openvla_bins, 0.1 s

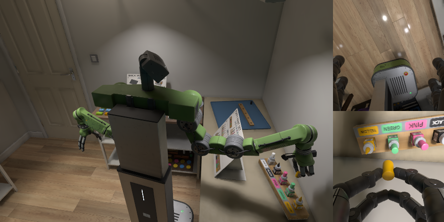R 665 299 996, 32 80 50, 7 -55 83, 11, tips 19 -13 146, 18 13 146, -18 4 142, -18 -6 143. L -556 233 1489, 5 84 54, 60 -46 65, 126, tips 18 74 147, 18 -74 147, -18 -74 147, -18 74 147. Base. Camera 1061, -5 -84 -54

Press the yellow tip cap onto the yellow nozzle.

131 138 120 128 128 128 1 128 128 128 128 128 128 128 128 128 128 128 128 128 128 128 128 128 128 255 128 128 128 128 128 128 128 128 128 128 128 128 128 128 128
